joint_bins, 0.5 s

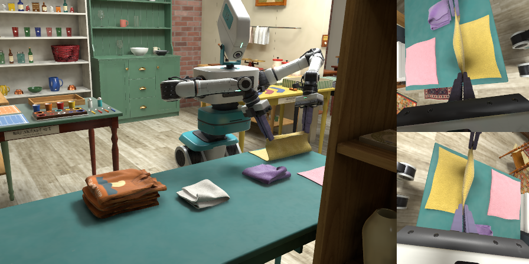R joints 101 49 -90 111 -86 68 -30, 498 -111 880, 30 36 -88, 95 0 32, 4. L joints 128 42 -125 109 -69 48 -36, 503 112 880, 30 -36 -88, -95 0 -32, 4. Torso joints 210. Base. Camera 1562 -1200 1350, -79 54 -29, 56 83 2

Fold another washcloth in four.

115 164 120 195 73 96 163 3 118 168 130 197 31 108 194 2 129 128 128 128
